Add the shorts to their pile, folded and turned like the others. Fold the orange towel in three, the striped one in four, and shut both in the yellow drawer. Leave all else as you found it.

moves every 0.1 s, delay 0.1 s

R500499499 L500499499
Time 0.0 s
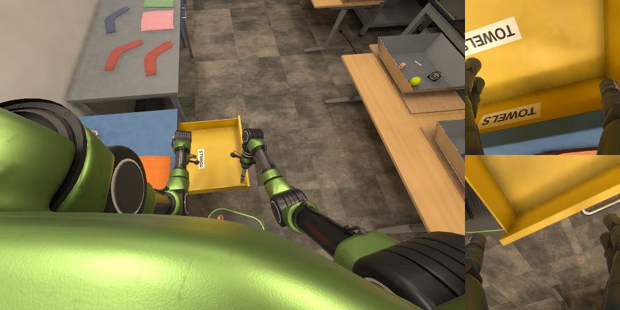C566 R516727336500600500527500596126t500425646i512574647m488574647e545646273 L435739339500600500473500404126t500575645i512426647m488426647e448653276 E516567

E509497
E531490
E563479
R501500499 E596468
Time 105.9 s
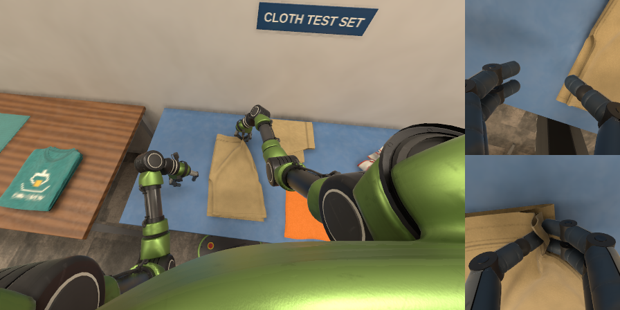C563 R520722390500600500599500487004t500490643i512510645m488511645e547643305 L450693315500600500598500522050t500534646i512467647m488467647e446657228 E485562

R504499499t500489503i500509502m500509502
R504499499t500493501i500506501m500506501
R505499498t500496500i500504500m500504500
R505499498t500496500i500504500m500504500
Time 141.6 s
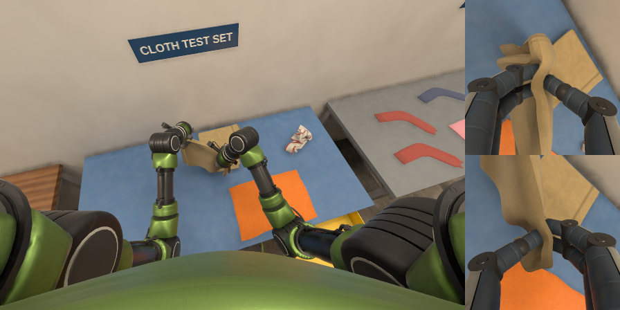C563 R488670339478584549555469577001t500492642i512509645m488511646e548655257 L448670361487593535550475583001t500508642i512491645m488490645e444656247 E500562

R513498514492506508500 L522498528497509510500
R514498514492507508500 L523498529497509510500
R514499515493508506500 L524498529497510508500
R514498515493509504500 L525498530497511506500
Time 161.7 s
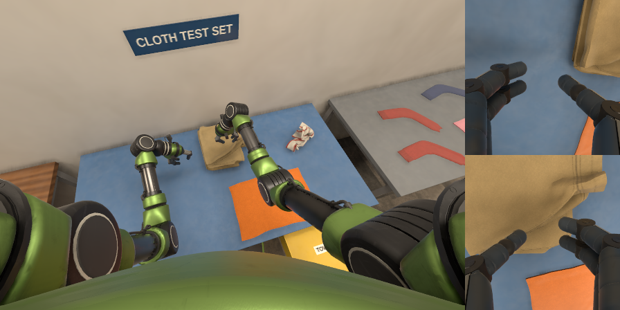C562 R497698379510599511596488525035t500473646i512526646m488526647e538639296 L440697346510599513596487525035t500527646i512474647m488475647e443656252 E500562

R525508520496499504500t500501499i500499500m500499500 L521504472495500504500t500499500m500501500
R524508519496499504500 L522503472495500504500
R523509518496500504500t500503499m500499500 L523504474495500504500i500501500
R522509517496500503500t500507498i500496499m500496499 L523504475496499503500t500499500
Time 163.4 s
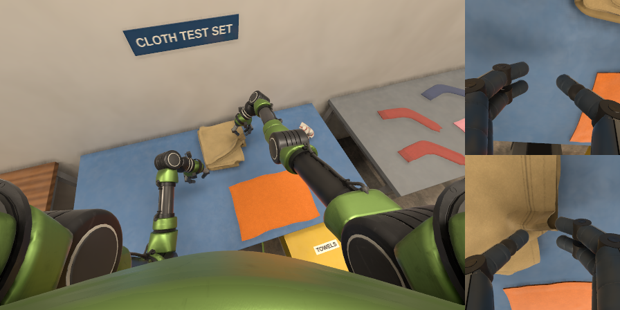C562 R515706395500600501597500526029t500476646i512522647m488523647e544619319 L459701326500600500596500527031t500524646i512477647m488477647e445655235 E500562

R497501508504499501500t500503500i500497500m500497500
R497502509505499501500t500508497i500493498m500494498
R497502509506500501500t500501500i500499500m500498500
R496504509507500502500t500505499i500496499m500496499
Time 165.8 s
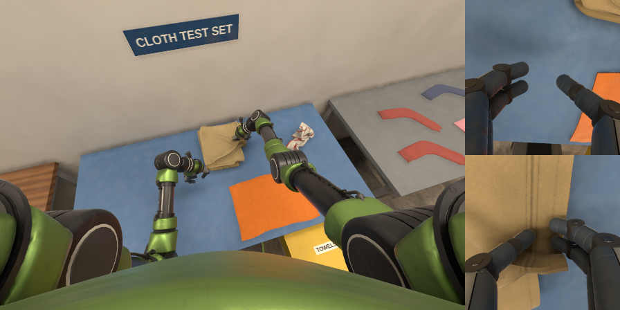C562 R515721393494597524596499526016t500483645i512516647m488516647e546634305 L459701326500600500596500527031t500524646i512477647m488477647e445655235 E500562

R503500488
R503500492
hold
hold
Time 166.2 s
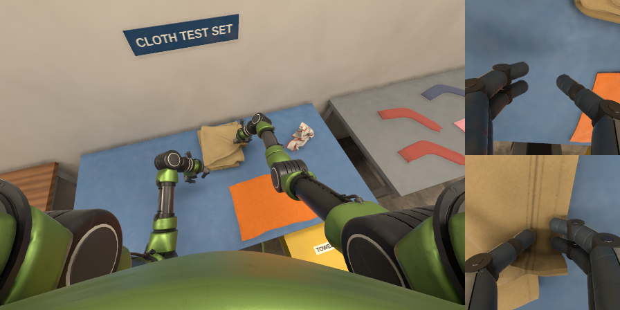C562 R516722390494597524596499526016t500483645i512516647m488516646e547637301 L459701326500600500596500527031t500524646i512477647m488477647e445655235 E500562

R500499498m500501501
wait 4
R500500499
R500501499
hold
R500501499
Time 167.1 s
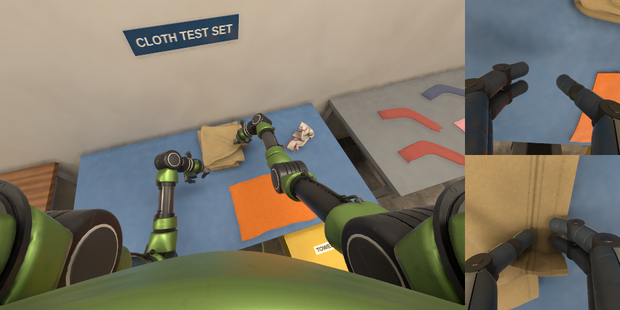C562 R516722390494597524596499526016t500483645i512516647m488516646e547637301 L459701326500600500596500527031t500524646i512477647m488477647e445655235 E500562

hold
hold
R501500499m500501501
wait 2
R500500499
hold
R500501499
hold
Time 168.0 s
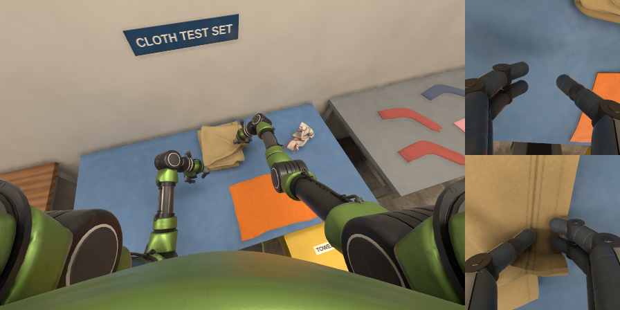C562 R516722390494597524596499526016t500483645i512516647m488516647e547637302 L459701326500600501596500527031t500524646i512477647m488477647e445655235 E500562

R500500499
Rt500500501
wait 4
R500497499499500500500t500498500i500501500m500503500
R501494500497500499500t500497499i500502500m500504500
R501490501496500499500m500504500
R500487501495500499500t500496499i500502500m500505500
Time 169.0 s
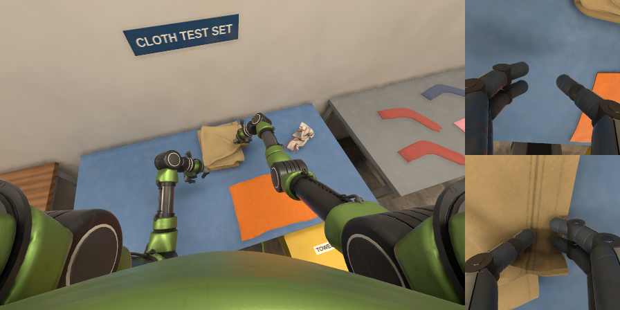C562 R516721390495597522596499527019t500482646i512517647m488518647e547636303 L459701326500600500596500527031t500524646i512477647m488477647e445655235 E500562

R500485501494500499500t500498500m500502500
R500483501493500498500i500502500
R500481502493500498500
R499481501493500498500t500499500i500502500
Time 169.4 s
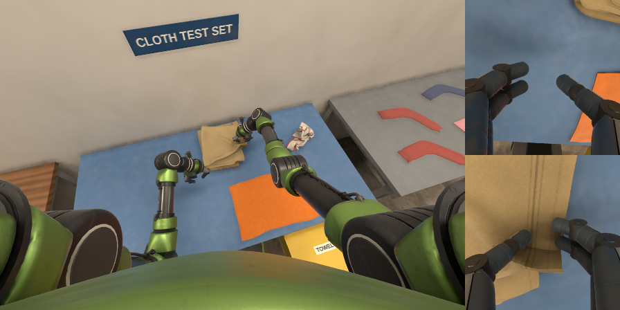C562 R516717391496599515596500527024t500479645i512519647m488521647e546633306 L459701326500600500596500527031t500524646i512477647m488477647e445655235 E500562

R499481502493500498500i500502500
R499482501493500498500t500498500i500502500m500501500
R500483501493500498500i500502500
R500484500493500499500t500498500i500502500m500502500
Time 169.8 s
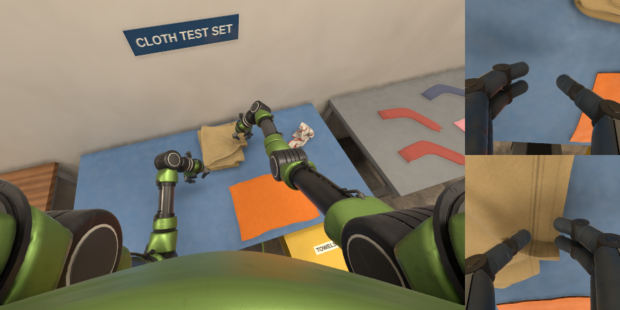C562 R515711391498600507596500527026t500478645i512521647m488521647e545629311 L459701326500600500596500527031t500524646i512477647m488477647e445655235 E500562

R500486501494500499500m500502500
R500488500495500499500
hold
R500495499
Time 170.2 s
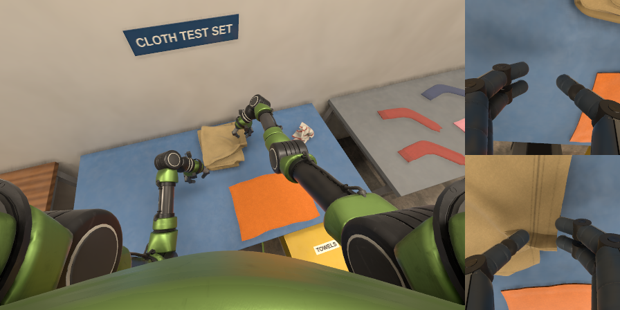C562 R515707392499600501596500527029t500476645i512522647m488523647e545624315 L459701326500600500596500527031t500524646i512477647m488477647e445655235 E500562

hold
hold
hold
R502499493i500499500m500499500
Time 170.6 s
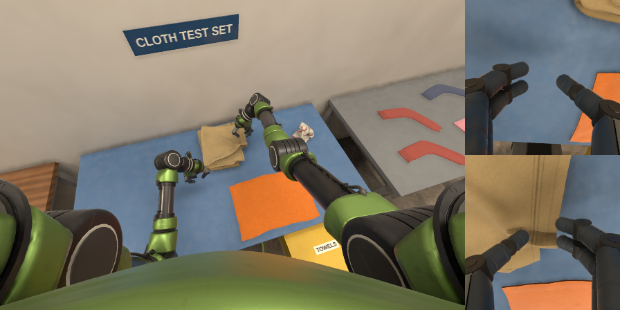C562 R515707392500600500596500527029t500476645i512523647m488523647e545624315 L459701326500600500596500527031t500524646i512477647m488477647e445655235 E500562

R503500486501500500500t500504499i500496499m500496499
R505500479503500501500t500502500i500498500m500498500
R506500475504500501500t500507498i500494498m500494498
R507500472504500501500t500502500i500499500m500498500
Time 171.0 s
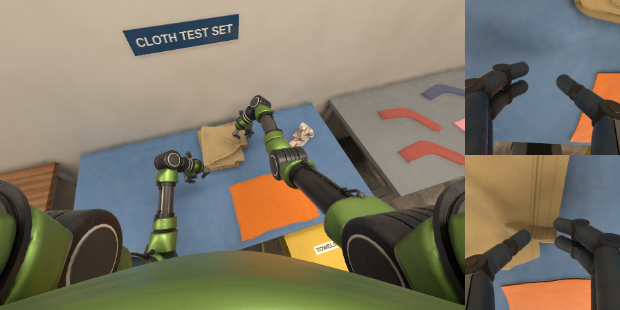C562 R517707387499600502596500527024t500479645i512520646m488520646e546633306 L459701326500600500596500527031t500524646i512477647m488477647e445655235 E500562

R507501472504500501500t500506499i500495499m500495499
R507503473504500501500t500500501i500500501m500500501
R506504474504500501500t500505499i500495499m500496499
R506505476504500501500t500499501i500500501m500500501
